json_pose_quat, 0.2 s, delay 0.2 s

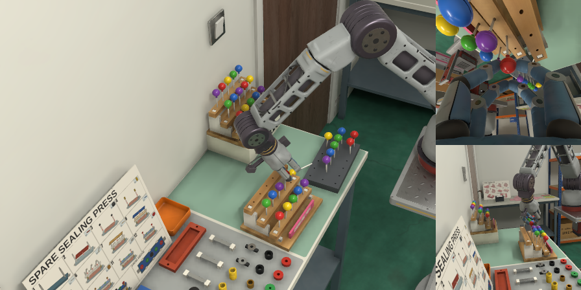R 637 276 156, -25 -44 -86, 83 -55 3, 20, tips 19 -18 146, 18 18 146, -18 6 146, -18 -5 146. Base. Camera 158 1352 1350, 41 -61 -68, -86 -51 -7
{"arm": {"position": [0.637, 0.276, 0.156], "rotation": [0.138, 0.853, 0.453, -0.221], "gripper": 0.020, "thumb": [0.019, -0.018, 0.146], "index": [0.018, 0.018, 0.146], "middle": [-0.018, 0.006, 0.146], "ring": [-0.018, -0.005, 0.146]}, "base": [0.000, 0.000, 0.000]}

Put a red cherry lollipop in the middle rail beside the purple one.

{"arm": {"position": [0.635, 0.280, 0.149], "rotation": [0.163, 0.851, 0.447, -0.224], "gripper": 0.022, "thumb": [0.019, -0.019, 0.146], "index": [0.018, 0.019, 0.146], "middle": [-0.018, 0.007, 0.146], "ring": [-0.018, -0.006, 0.146]}}
